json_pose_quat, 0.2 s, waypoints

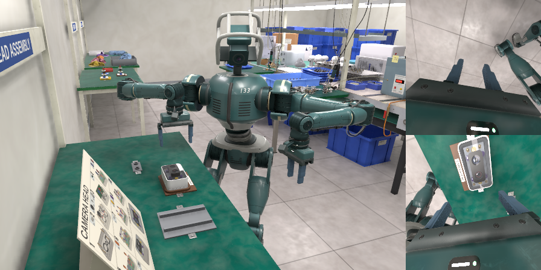R 371 -159 965, 0 0 -100, 62 -78 0, 110. L 378 318 897, -1 1 -100, -73 -69 0, 45. Base. Camera 1410 350 1434, -87 -33 -36, -35 94 0
{"right": {"position": [0.371, -0.159, 0.965], "rotation": [0.000, 0.944, 0.329, -0.001], "gripper": 0.110}, "left": {"position": [0.378, 0.318, 0.897], "rotation": [0.004, -0.919, 0.395, 0.006], "gripper": 0.045}, "base": [0.000, 0.000, 0.000]}

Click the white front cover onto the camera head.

{"done": true}
